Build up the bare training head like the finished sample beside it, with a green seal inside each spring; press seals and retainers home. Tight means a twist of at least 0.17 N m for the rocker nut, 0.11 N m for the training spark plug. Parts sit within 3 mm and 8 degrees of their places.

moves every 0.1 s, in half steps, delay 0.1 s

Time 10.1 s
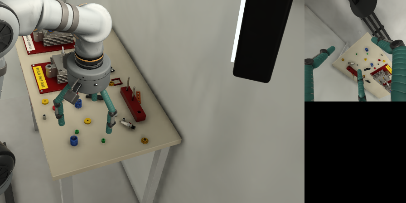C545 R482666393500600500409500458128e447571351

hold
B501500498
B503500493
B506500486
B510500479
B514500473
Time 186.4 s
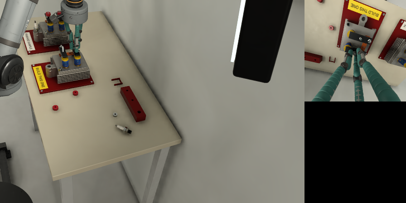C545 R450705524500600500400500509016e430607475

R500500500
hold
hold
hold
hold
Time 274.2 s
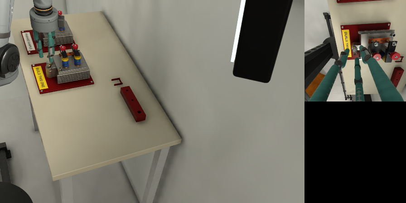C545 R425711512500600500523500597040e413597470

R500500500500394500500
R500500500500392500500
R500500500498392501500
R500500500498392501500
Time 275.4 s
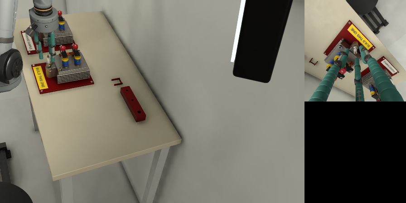C545 R425711512500600500411500454040e416598468

hold
hold
R500510500500500500483
R500518500500500500478
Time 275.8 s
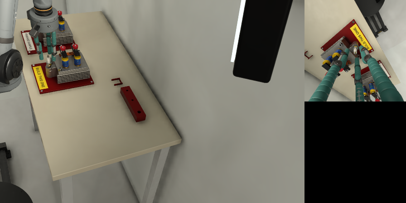C545 R425711512500600500415500448040e416599468

R500522500
R499522498
hold
R500504500
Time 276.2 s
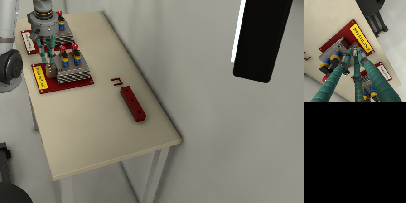C545 R425715512500600500415500448018e417600471

hold
R500500500500500500490
hold
hold
hold
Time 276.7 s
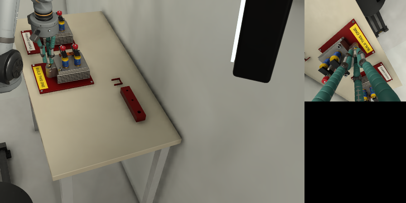C545 R425715512500600500415500448011e417600471

hold
hold
R500500500500522500497
R500500500500562500500
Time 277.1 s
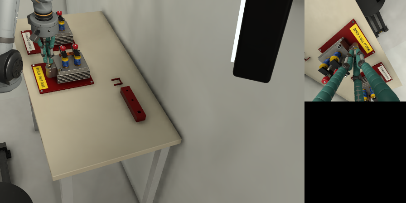C545 R425715512500600500412500453010e417600471

R501500502500592500500
R501500502501602502500
R501500502501602502500
R501500502500602500500
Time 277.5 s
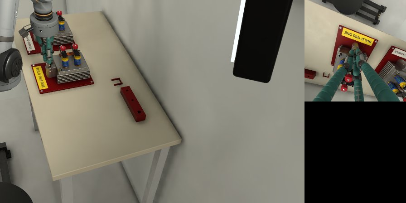C545 R425715512500600500403500523009e416600471

R501500502500602500500
R501500502500604500500
R501500502500604500500
R501500502500602500500
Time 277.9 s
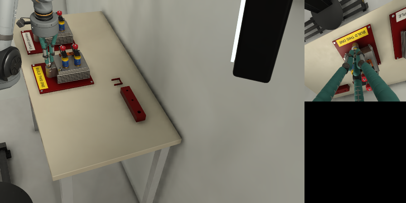C545 R425715512500600499445500584009e415599473

R501500502502602499500
R501500502502602499500
R501500502500602500500e502500499
R501500502500602500500
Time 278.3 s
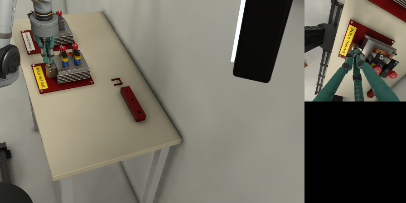C545 R425715512500600499517500598010e415599473

R501500502502602499500
R501500502500604500500
R501500502500602500500
R503500501500602500500
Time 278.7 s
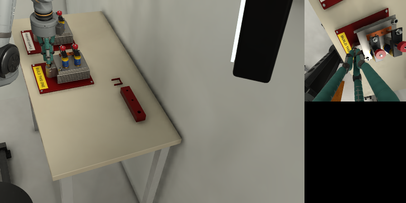C545 R425715512500600500581500559009e414598474

R503500501502602499500
R503500501500602500500
R503500501500580500500
R501500502500540500500
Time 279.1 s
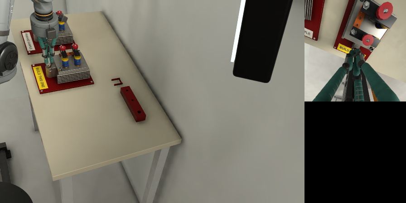C545 R425716512500600500600500493009e413597475

hold
hold
R503500501500498500509
hold
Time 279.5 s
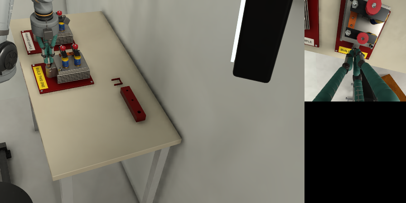C545 R425715512500600500599500489011e413597475

hold
hold
R498500501500492500500
R498500501500454500500
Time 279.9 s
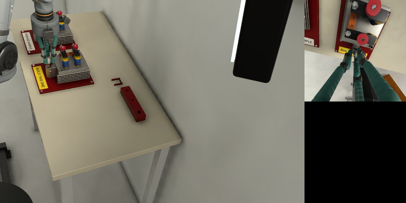C545 R425715512500600500600500491019e413597475

R500500500500412500500
R501500497500392500500
R499500498500388500500
R500500500502388499500
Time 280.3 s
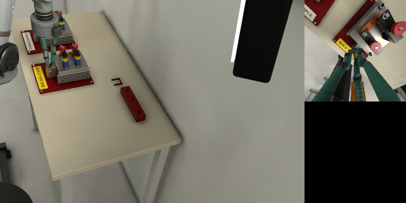C545 R425715512500600500580500559019e414598474

R500500500502388499500
R500500500500388500500
R500500500500390500500
R500500500500390500500
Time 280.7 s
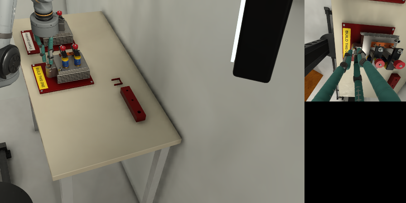C545 R425716512500600500511500599019e415599473

R500500500500388500500
R500500500500386500500
R500502500500388500500
R500500500500388500500
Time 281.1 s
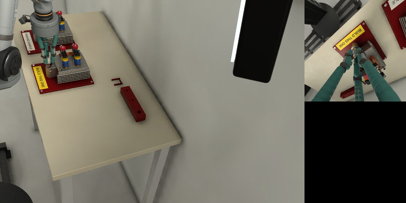C545 R425716512500600500434500575019e416599472

R500500500500388500500
R499500498500388500500
R500500500500388500500
R500500500500388500500
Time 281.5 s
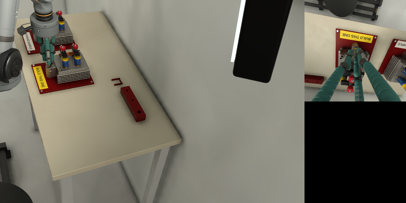C545 R425716512500600500400500502019e417600471

R500500500500388500500
R500500500500388500500
R500500500500388500500
R500500500499388498500
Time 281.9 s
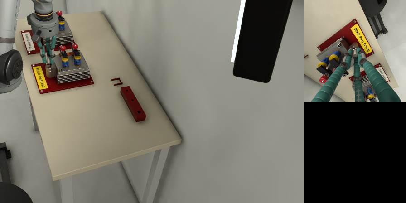C545 R425716512500600500424500435019e417600471

R500500500499388498500
R500500500500388500500
R500500500500388500500
R500500500500388500500
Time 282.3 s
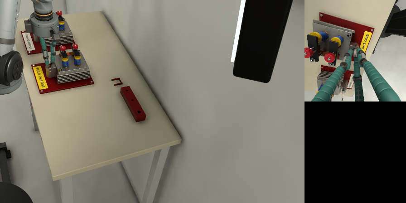C545 R425716512500600500497500400019e417601470

R500500500500394500500
R500500500500432500500
hold
R500500500
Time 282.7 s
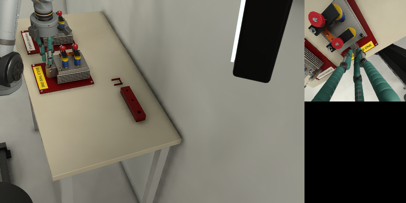C545 R425716512500600500555500416019e418601470

R500500500500500500489
hold
hold
hold
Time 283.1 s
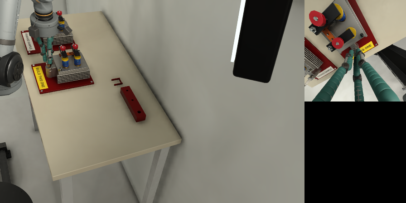C545 R425716512500600500555500417010e418601470

hold
hold
R500500500500508500500
R500500500500544500500
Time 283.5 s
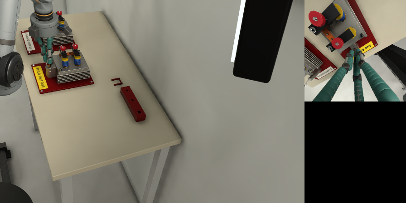C545 R425716512500600500553500415010e418601470

R500500500500584500500
R500500500500602500500
R500500500500604500500
R501500502500606500500
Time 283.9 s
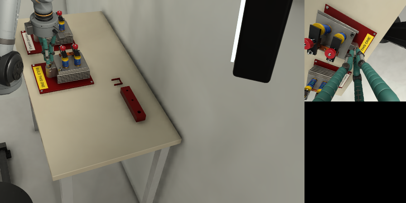C545 R425716512500600500488500401010e417601470

R501500502500606500500
R501500502501606502500
R501500502501606502500
R501500502500606500500
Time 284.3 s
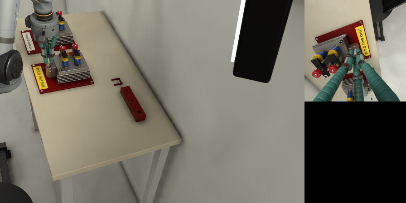C545 R425716512500600500428500431010e417600471

R501500502500606500500
R501500502500606500500
R501500502500604500500
R501500502500604500500
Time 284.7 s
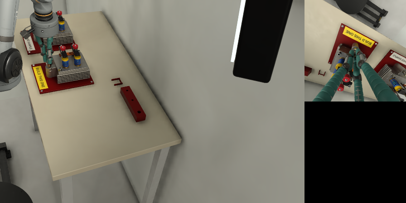C545 R425716512500600499401500512010e416600472

R501500502503606501500
R501500502503606501500e501500497
R501500502500606500500
R501500502500606500500
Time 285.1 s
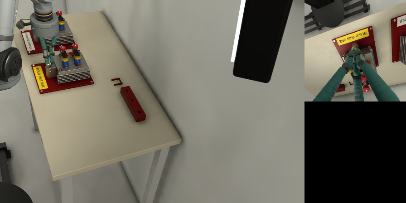C545 R425716512500600500438500578010e416599472

R501500502500606500500
R501500502500606500500
R501500502500606500500
R503500501500606500500
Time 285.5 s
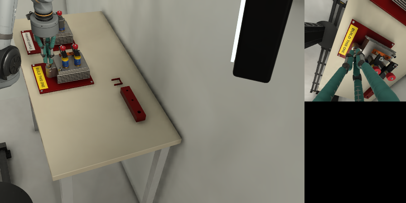C545 R425716512500600499511501599010e415599473

R503500501502606499500
R503500501502606499500
R503500501500606500500
R503500501500606500500
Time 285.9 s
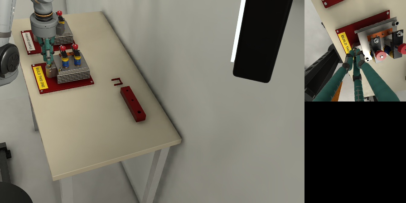C545 R425716512500600500572500569010e414598474

R503500501500604500500
R503500501500606500500
R503500501500600500500
R501500502500562500500
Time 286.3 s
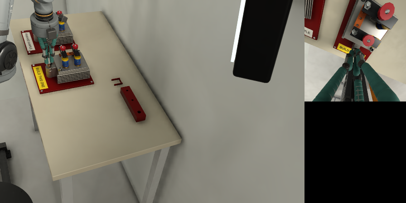C545 R425716512500600500600500490010e412597475

R501500502500522500500e504502499
hold
hold
hold
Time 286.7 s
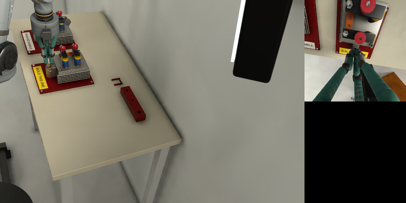C545 R425716512499600500598500480010e413598475

R503500501500498500509
hold
hold
hold
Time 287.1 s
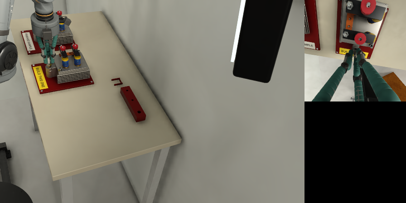C545 R425716512499600500598501481019e413598475

R497500499499494498500
R497500499499456498500
R498500501500416500500
R502500499500398500500
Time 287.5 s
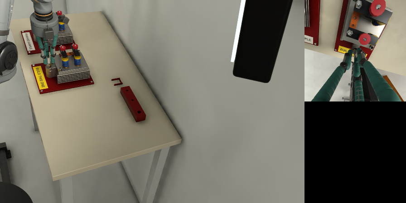C545 R425716512500600500599500512019e413598475

R502500499500396500500
R500500500500394500500
R498500501500394500500
R500500500500396500500
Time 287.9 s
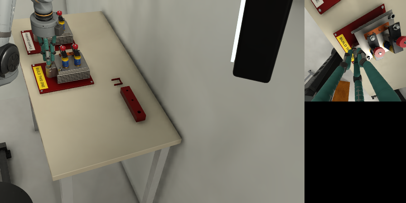C545 R425716512501600500562500579019e414598474

R499500498501396502500
R499500498501394502500
R500500500500394500500
R501500502500394500500
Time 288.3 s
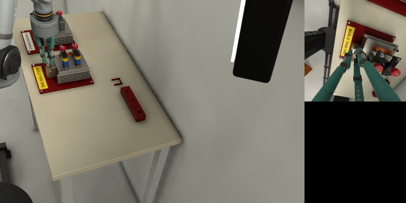C545 R425716512500600500489500599019e415599473

R500500500500396500500
R500502500500394500500
R500500500500394500500
R500500500500394500500
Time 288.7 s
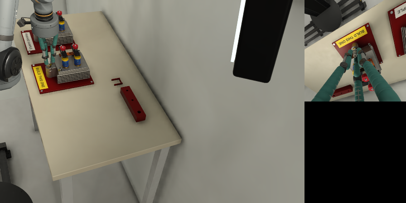C545 R425716512500600500422500562019e416600472

R500500500500396500500
R500500500500394500500
R500500500500394500500
R500500500500394500500
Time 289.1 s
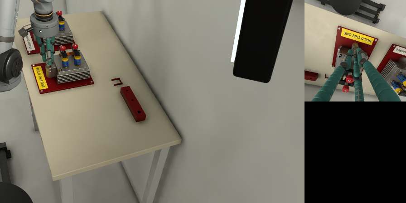C545 R425716512500600500401500489019e417600471

R500500500500396500500
R500500500500394500500
R500500500500394500500
R500500500500396500500
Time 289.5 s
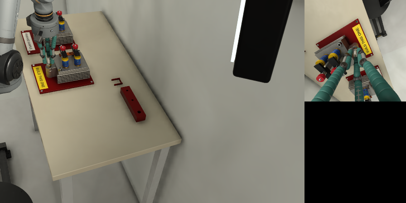C545 R425716512500600500437500422019e417601471

R500500500500396500500
R500500500500394500500
R500500500500394500500
R500500500502394499500
